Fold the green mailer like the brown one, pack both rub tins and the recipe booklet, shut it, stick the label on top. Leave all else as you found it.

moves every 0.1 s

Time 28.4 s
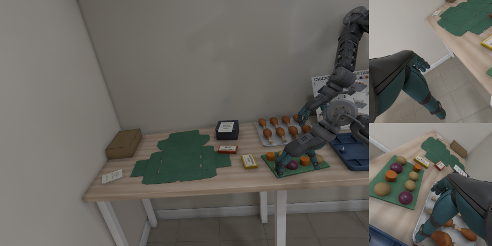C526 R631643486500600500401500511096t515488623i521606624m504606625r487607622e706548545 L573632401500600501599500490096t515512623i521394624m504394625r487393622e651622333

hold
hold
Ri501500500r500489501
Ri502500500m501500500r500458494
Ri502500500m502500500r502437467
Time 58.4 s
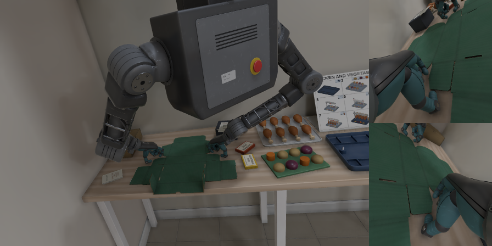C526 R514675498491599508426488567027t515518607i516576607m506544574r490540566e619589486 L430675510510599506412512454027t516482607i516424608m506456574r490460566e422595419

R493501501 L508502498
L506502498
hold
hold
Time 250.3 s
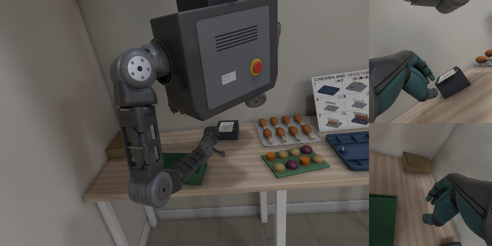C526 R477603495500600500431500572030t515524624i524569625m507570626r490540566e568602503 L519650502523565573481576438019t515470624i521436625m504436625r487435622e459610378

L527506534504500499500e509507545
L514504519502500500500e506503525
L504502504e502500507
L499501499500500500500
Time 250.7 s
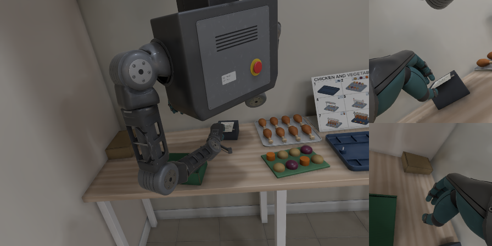C526 R477603495500600500431500572030t515524624i524569625m507570626r490540566e568602503 L526652511523562575481578441019t515470624i521436625m504436625r487435622e462612389

hold
hold
L503506511
L506511523
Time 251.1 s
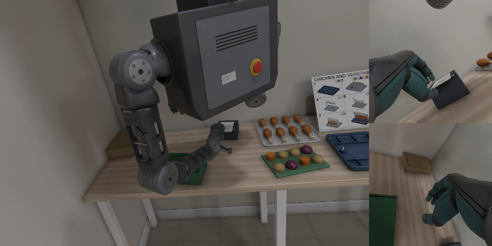C526 R477603495500600500431500572030t515524624i524569625m507570626r490540566e568602503 L526653512523562575481579441019t515470624i521436625m504436625r487435622e462612391

L508510530
L508507525
L506505520
L505502518
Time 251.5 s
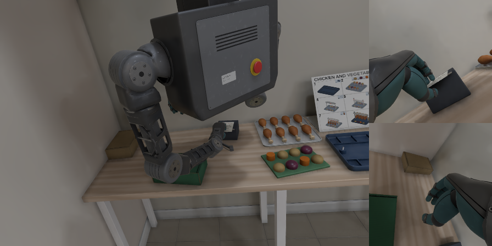C526 R477603495500600500431500572030t515524624i524569625m507570626r490540566e568602503 L529656523523562575481579441019t515470624i521436625m504436625r487435622e466612404

L503500511
hold
hold
hold
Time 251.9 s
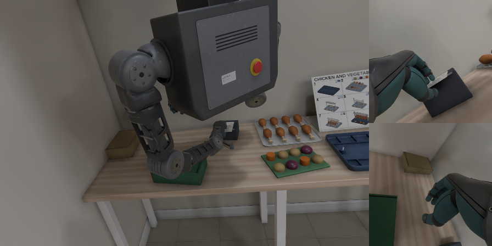C526 R477603495500600500431500572030t515524624i524569625m507570626r490540566e568602503 L530656526523562575481579441019t515470624i521436625m504436625r487435622e467611406

Lt500496500i500504500m500505500r500505500
hold
Lt500496500i500504500m500505500r500505500
Lt500497500i500504500m500505500r500505500
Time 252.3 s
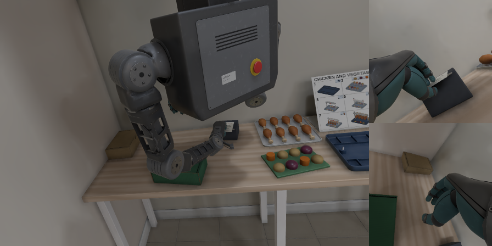C526 R477603495500600500431500572030t515524624i524569625m507570626r490540566e568602503 L530656526523562575481579441011t515467624i521440625m504441625r487440622e467611406

Lt500497500i500504500m500505500r500505500
Lt500497500i500505500m500506500r500506500
L500501500t500496500i500505500m500500499r500506500
Li500505500
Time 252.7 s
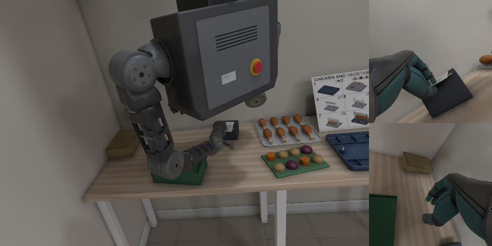C526 R477603495500600500431500572030t515524624i524569625m507570626r490540566e568602503 L530655526523562575481579441006t515465625i521445626m504443626r487447622e467611406

Lt500498499i500501499m500504498r500504500
Lt501494498i500503498m500505499r500503499
Lt501492497i500504498
Lr501503499
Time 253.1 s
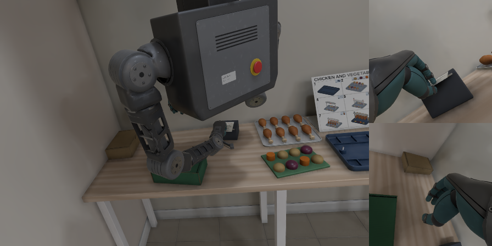C526 R477603495500600500431500572030t515524624i524569625m507570626r490540566e568602503 L530655526523561576481579442004t515465624i521446625m504445625r487449622e467611406

hold
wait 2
Lt501492498i499503499m501504499
Lt501490497i499504498
hold
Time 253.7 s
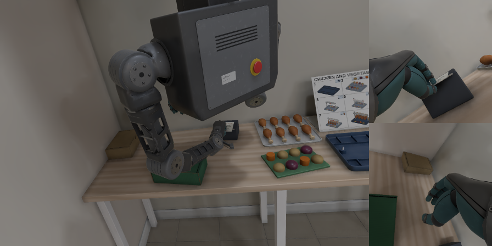C526 R477603495500600500431500572030t515524624i524569625m507570626r490540566e568602503 L530655526523561576481579442002t516463624i521447624m504445625r488449622e467611406

L500502500
L501498501
L501492501m500505498r500504498
L500486502
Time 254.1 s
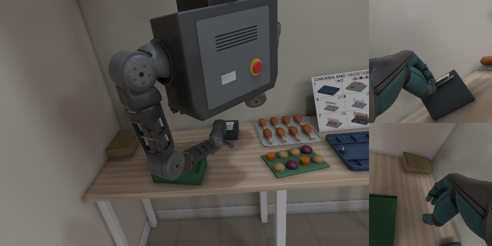C526 R477603495500600500431500572030t515524624i524569625m507570626r490540566e568602503 L530653526523562575481579441000t515461623i521448624m504448625r487450622e467611405

L500483502i500504499
L500481502r500501499
L500479502t500494498
L500477502
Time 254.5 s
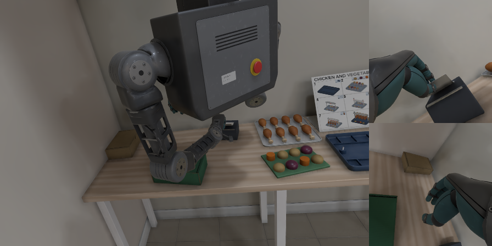C526 R477603495500600500431500572030t515524624i524569625m507570626r490540566e568602503 L531645527523562575481579441000t516460623i521448624m504448625r487452620e470612401

L500476501i500504499
L500475499e512500488
L498475496i500505498e512499485
L489477488
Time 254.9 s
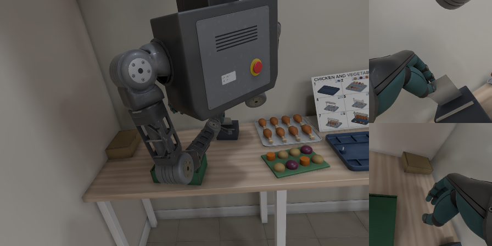C526 R477603495500600500431500572030t515524624i524569625m507570626r490540566e568602503 L530635526523562575481579441000t516460623i521448624m504448625r487452621e475612396

L480481479
L469490470
L463496466
L460499464
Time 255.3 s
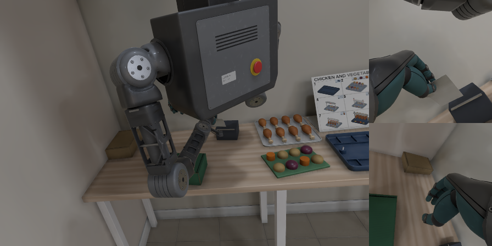C526 R477603495500600500431500572030t515524624i524569625m507570626r490540566e568602503 L517631514523562575481578441000t516460623i521448624m504448625r487452621e471611381

L460500464
L461500464501499500500
L461500464
L461500464
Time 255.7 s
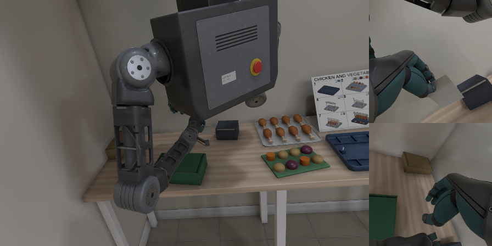C526 R477603495500600500431500572030t515524624i524569625m507570626r490540566e568602503 L500631499523561576482579441000t516460623i521448624m504448625r487452621e451607369

L461500465e443476477
L460500465e443471480
L460500465e445466482
L461501464500499500500e450462483
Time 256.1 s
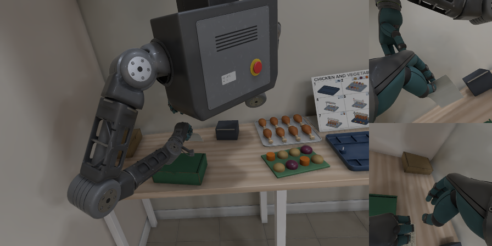C526 R477603495500600500431500572030t515524624i524569625m507570626r490540566e568602503 L483631485522561576482579441000t516460623i521448624m504448625r487452621e428595360

L461501465
L461501465
L463500467t499494498m500504498
L476500479
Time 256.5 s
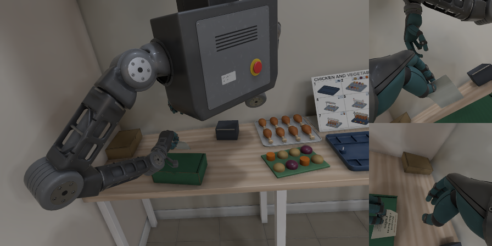C526 R477603495500600500431500572030t515524624i524569625m507570626r490540566e568602503 L467631471522561576482579441000t516460623i521449624m504448625r487452621e411578355

L492500492
L501500500
hold
L500502500499500500500
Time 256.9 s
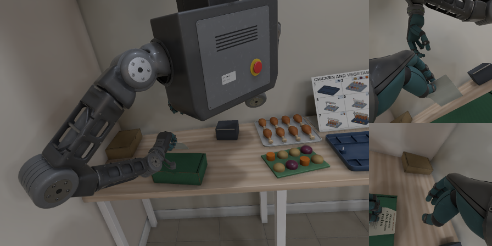C526 R477603495500600500431500572030t515524624i524569625m507570626r490540566e568602503 L466631470522561576483579441000t515460623i521449624m504448625r487452621e410576354

L500510500
L500517499
L499520494
L498518489
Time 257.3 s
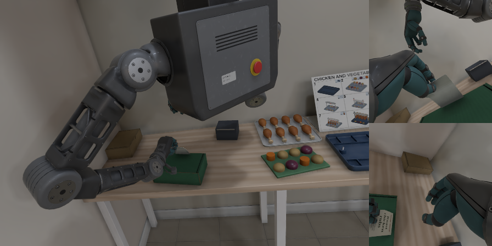C526 R477603495500600500431500572030t515524624i524569625m507570626r490540566e568602503 L466637469522562576483579441000t515460623i521449624m504448625r487452621e410577355

L496517486
R499503499 L496517486
R497520493500499500500 L496518487
R495540486500497500500 L497519488
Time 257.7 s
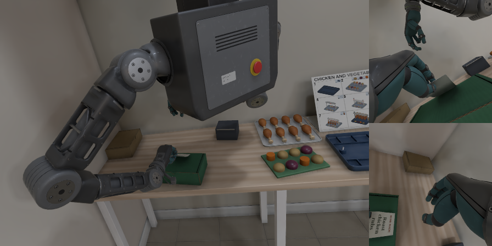C526 R476608493500600500430500572030t515524624i524569625m507570626r490540566e569602502 L464644464522562576483579441000t515460623i521449624m504448625r487452621e411577355

R494551481500496500500 L498519490
R493551481500497500500 L499517494
R493551482500497500500e511504490 L499510497
R493551482499496501500e509503491
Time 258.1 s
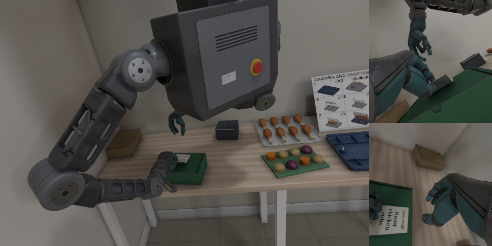C526 R473629486501600500427500568030t515524624i524569625m507570626r490540566e575605497 L464650461522562576483579441000t515460623i521449624m504448625r487452621e412579355

R493551482499496501500e506504490
R493549482500497500500e503504489 L500500500
R494540486500498500500
R497530492
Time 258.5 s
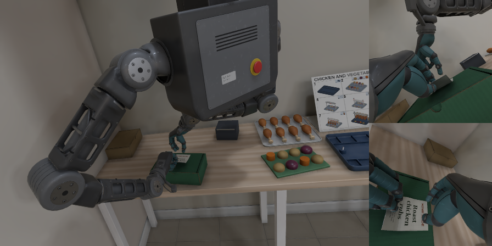C526 R470648480501600500424500565030t515524624i524569625m507570626r490540566e576606493 L464650461522562575483579441000t515460623i521449624m504448625r487452621e412579355

R499521497500499501500
R500516499
R500514500
R500513500
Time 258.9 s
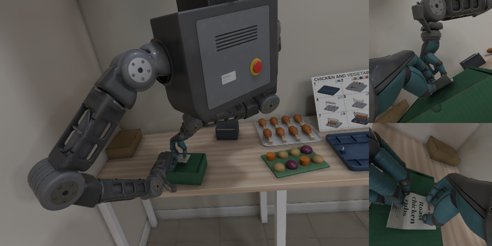C526 R470654479499600500424499565030t515523624i524569625m506569625r490540566e577607492 L464650461522562576483579441000t515460623i521449624m504449625r487452621e412579355

R501510500
Rt500503500i500499500m500499500
R502510500500500499500t501508499i499498499m500497499r500500498
Rt501513498i499495499m500495499r500500497
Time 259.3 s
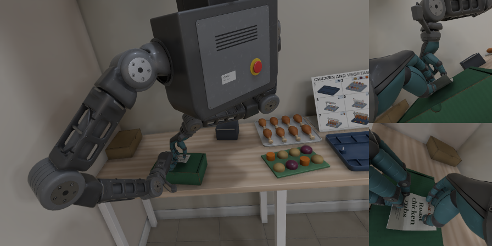C526 R469654479499600499424500565029t514523624i523568624m506566624r490540565e576607491 L464650461522562575483579441000t515460623i521449624m504449625r487452621e412579355

Rt502514498r500500497
Rr500500497
R502509501t502511498m499500500r500500497
Rt502508499i500500501m500502500r500500497
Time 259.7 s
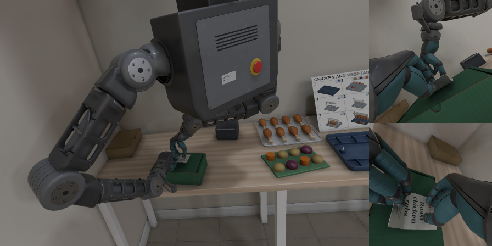C526 R469654479500600499424500564021t514527623i523564624m506563624r490540561e576607491 L464650461522562576483579441000t515460623i521449624m504449625r487452621e412579355

Rt502505500i500502501m500503501r500501497
Rt501501500m500503501
Ri501502501m500500501
Rt501499501i501503501m500501501r500500501
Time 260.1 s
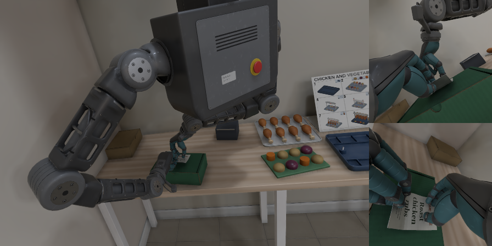C526 R469654479499600500424500565020t514528623i523563624m506564624r490541559e576607491 L464650461522562575483579441000t515460623i521449624m504449625r487452621e412579355

Rt501498501r500500503 Lt500497499i500502499m500502499
Lt499500500i500501500m500501500
Rt501497501i501505501m500504501r500500503 Lt500502500i500498500m500498500r500498500
Rr500499502 Lt500504500i500496500m500495500r500495500
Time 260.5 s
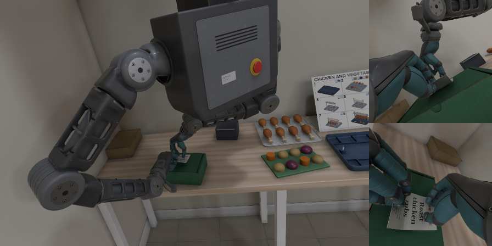C526 R469654479499600500424500565021t515528623i523564624m506565624r490541562e576607491 L464650461522562575483579441000t515461623i522447624m504447625r487451620e412579355

Rr500499502 Lt500512500i500487500m500486500r500483501
Ri500505501 Lt500518501i500485501m500487500
Rr500500501 Lt500518501m500489501
Rr500500501 Lt500513501r500493500
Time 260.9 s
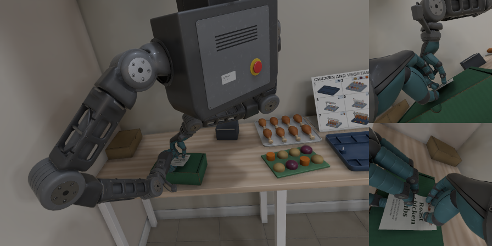C526 R469654479499600500424500565023t515528623i523565624m506567624r490540564e576607491 L464650462522562576483579441031t516478624i522432625m504433625r487435621e412579355

L499500498t499509500i500498500r500495500
Lt499507500m500499500
Lt499506500
hold
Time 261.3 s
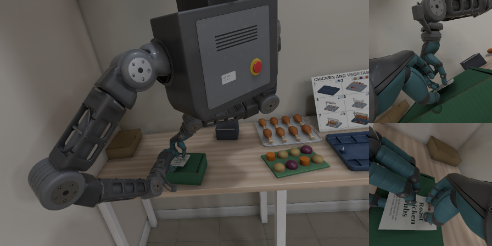C526 R469654479499600500424500565023t515528623i523566624m506567624r490540565e576607491 L464650462522561576483579441034t516480624i522431625m504431625r487430621e412579355

Lt498504500
hold
L498500494499502500500t498503501
L494500487498505500500
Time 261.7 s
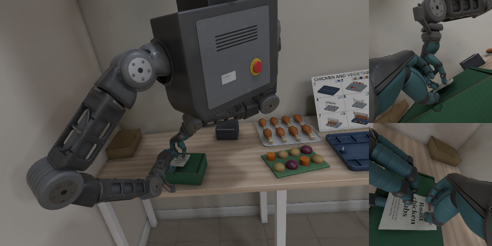C526 R469654479499600500424500565023t515528623i523566624m506567624r490540565e576607491 L463650460523562575482578441034t515480624i522431625m504431625r487430621e411579355

L487498482497509501500t499502501
L480496482495512502500
L474493486494515503500t500501500
L470491491494516504500t501495500
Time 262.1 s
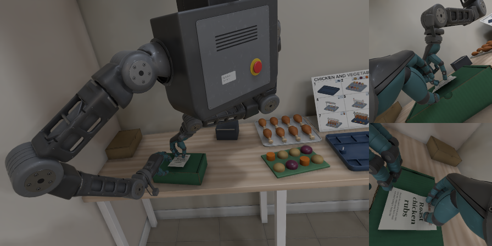C526 R469654479499600500424500565023t515528623i523566624m506567624r490540565e577607491 L455648453533568565468573440035t514482625i522431625m504431625r487430621e403568356

L468489495493516504500t501494500
L467487498492516504500
L465485500492516505500
L463484503492515506500
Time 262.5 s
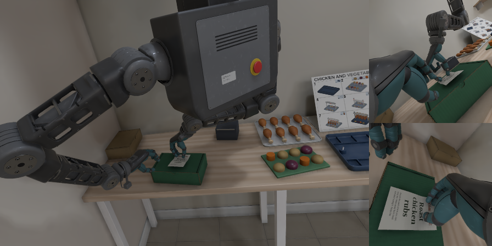C526 R469654479499600500424500565023t515528623i523566624m506567624r490540565e577607491 L441642452541577549450564442030t515476625i522431625m504431625r487430621e395556359

L462483505492515507500
L462482506492515507500
L470486505493511506500
L484493502496506503500
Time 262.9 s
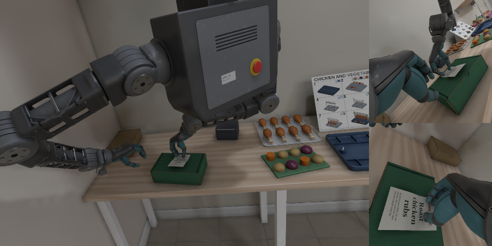C526 R469654479499600500424500565024t515528623i523566625m506567624r490540565e577607491 L427636454541585534434553447029t515476625i522431625m504431625r487430621e392549362

L497499500
L501500500500500500500
L501500500
hold
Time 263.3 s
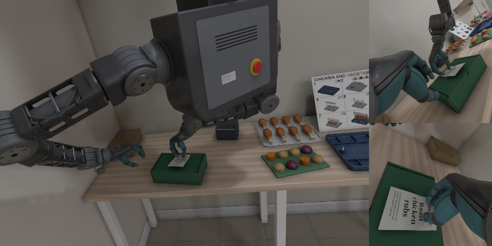C526 R469654479499600500424500565024t515528623i523566625m506567624r490540565e576607491 L427636454541585533434553447029t515476625i522431625m504431625r487430621e392549362

R503505500
R503498500
R500494491
R494494475e488505489
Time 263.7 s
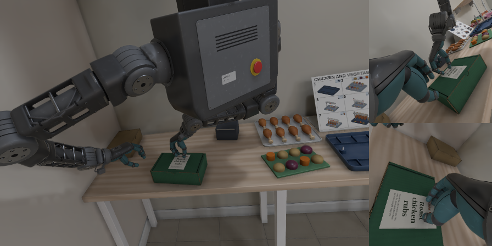C526 R469652477500600500424500565027t515526624i523569625m506568625r490540565e576607491 L427636454541585533434553447029t515476625i522431625m504431625r487430621e392549362

R491498470t500498500m500501500r500500502e486506487
R495504483
R500507497r500500501
R501509501
